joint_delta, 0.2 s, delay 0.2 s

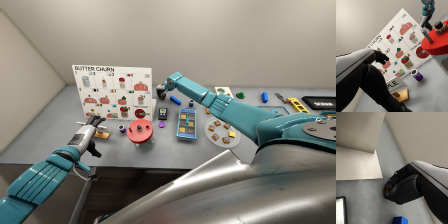R joints 50 25 -42 60 41 -52 6, 630 -249 19, 0 0 -100, 97 23 0, 4, tips 15 38 124, 24 58 126, 6 56 125. L joints 22 45 -46 138 5 -63 47, 419 120 142, 37 -16 -91, -84 36 -41, 96, tips 16 25 116, 21 -119 116, 4 -119 117. Torso joints 398. Base. Head -27 51. Camera 108 -34 569, 56 -28 -78, -45 -89 0

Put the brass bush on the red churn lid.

R501501501504500497501496t501509497i499494498m500498499 Lt499500500i500499499m499501500
